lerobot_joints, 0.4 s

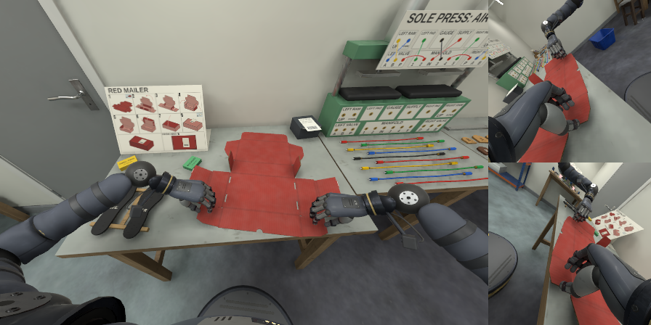R joints 10 65 -21 118 106 -63 -60, 381 -216 35, 2 24 -97, 9 97 24, 26, tips 15 24 126, 21 65 125, 4 66 125, -12 66 122, -28 68 109. L joints 21 62 -34 119 101 -60 -54, 387 172 34, 2 -23 -97, -7 97 -23, 27, tips 14 -23 126, 21 -66 125, 4 -65 126, -12 -66 122, -28 -68 109. Torso joints 631. Base. Head 6 46. Camera 130 8 544, 69 7 -72, 10 -99 0
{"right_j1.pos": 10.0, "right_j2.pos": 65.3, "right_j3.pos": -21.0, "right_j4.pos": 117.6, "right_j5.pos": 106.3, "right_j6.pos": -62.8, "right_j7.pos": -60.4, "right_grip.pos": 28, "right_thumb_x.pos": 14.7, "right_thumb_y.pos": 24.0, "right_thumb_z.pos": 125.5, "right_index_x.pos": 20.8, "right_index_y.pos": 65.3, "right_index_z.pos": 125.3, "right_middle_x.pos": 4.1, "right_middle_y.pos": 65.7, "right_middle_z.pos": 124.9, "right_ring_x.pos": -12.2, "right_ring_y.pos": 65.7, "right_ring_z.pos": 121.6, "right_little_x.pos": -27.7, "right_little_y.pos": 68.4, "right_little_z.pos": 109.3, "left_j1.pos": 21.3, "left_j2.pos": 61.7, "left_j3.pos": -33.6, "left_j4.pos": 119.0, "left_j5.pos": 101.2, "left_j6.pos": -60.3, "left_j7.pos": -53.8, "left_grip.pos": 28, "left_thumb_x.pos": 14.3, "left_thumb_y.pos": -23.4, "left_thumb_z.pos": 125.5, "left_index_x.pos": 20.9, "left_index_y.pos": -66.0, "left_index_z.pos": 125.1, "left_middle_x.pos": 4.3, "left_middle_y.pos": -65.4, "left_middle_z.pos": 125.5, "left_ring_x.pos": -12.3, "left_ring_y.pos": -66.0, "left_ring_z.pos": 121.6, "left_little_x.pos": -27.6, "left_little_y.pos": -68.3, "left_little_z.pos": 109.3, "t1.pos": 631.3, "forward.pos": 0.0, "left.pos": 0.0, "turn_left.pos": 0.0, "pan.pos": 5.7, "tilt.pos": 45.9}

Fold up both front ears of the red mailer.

{"right_j1.pos": 16.7, "right_j2.pos": 64.1, "right_j3.pos": -21.9, "right_j4.pos": 121.7, "right_j5.pos": 105.2, "right_j6.pos": -65.1, "right_j7.pos": -51.5, "right_grip.pos": 12, "right_thumb_x.pos": 16.5, "right_thumb_y.pos": 37.1, "right_thumb_z.pos": 122.5, "right_index_x.pos": 20.8, "right_index_y.pos": 65.9, "right_index_z.pos": 125.0, "right_middle_x.pos": 4.1, "right_middle_y.pos": 64.9, "right_middle_z.pos": 125.0, "right_ring_x.pos": -12.2, "right_ring_y.pos": 66.4, "right_ring_z.pos": 121.7, "right_little_x.pos": -27.5, "right_little_y.pos": 68.4, "right_little_z.pos": 109.3, "left_j1.pos": 27.6, "left_j2.pos": 59.5, "left_j3.pos": -33.9, "left_j4.pos": 122.6, "left_j5.pos": 99.8, "left_j6.pos": -63.3, "left_j7.pos": -44.7, "left_grip.pos": 13, "left_thumb_x.pos": 16.4, "left_thumb_y.pos": -35.5, "left_thumb_z.pos": 122.4, "left_index_x.pos": 20.9, "left_index_y.pos": -66.1, "left_index_z.pos": 125.1, "left_middle_x.pos": 4.3, "left_middle_y.pos": -65.3, "left_middle_z.pos": 125.6, "left_ring_x.pos": -12.4, "left_ring_y.pos": -66.8, "left_ring_z.pos": 121.6, "left_little_x.pos": -27.4, "left_little_y.pos": -68.5, "left_little_z.pos": 109.2, "t1.pos": 631.3, "forward.pos": 0.1, "left.pos": 0.0, "turn_left.pos": 0.0, "pan.pos": 5.7, "tilt.pos": 45.9}
